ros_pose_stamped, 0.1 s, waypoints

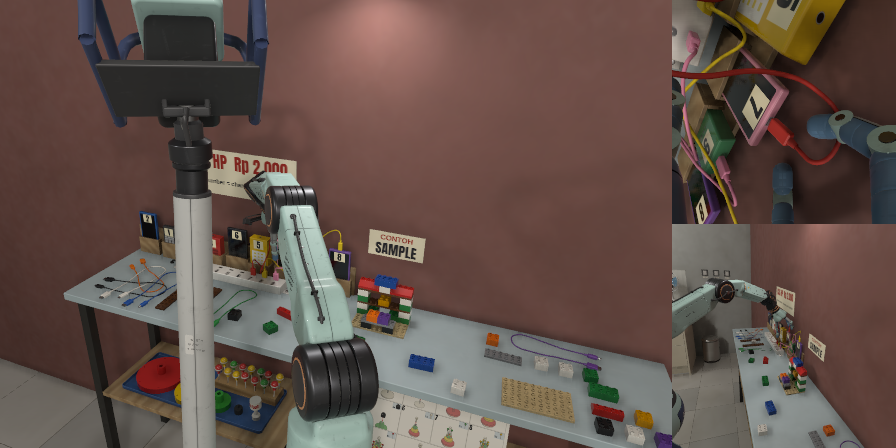R 734 267 185, 59 -13 -79, 77 -17 61, 87, tips 0 -92 143, 26 14 143, -28 15 144. Base. Camera -644 -75 829, 91 12 -39, 14 -99 4
pose: {position: {x: 0.7339, y: 0.2671, z: 0.1850}, orientation: {x: 0.739, y: 0.592, z: 0.201, w: 0.250}}
gripper: {position: 0.0866}
thumb: {thumb_x: 0.0000, thumb_y: -0.0923, thumb_z: 0.1428}
index: {index_x: 0.0260, index_y: 0.0144, index_z: 0.1429}
middle: {middle_x: -0.0282, middle_y: 0.0148, middle_z: 0.1436}
base: {forward: 0.0000, left: 0.0000, turn_left: 0.000}

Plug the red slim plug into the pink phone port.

pose: {position: {x: 0.7414, y: 0.2634, z: 0.1877}, orientation: {x: 0.737, y: 0.591, z: 0.209, w: 0.253}}
gripper: {position: 0.0606}
thumb: {thumb_x: 0.0000, thumb_y: -0.0617, thumb_z: 0.1531}
index: {index_x: 0.0234, index_y: 0.0131, index_z: 0.1460}
middle: {middle_x: -0.0182, middle_y: 0.0139, middle_z: 0.1435}
base: {forward: 0.0004, left: 0.0000, turn_left: 0.000}
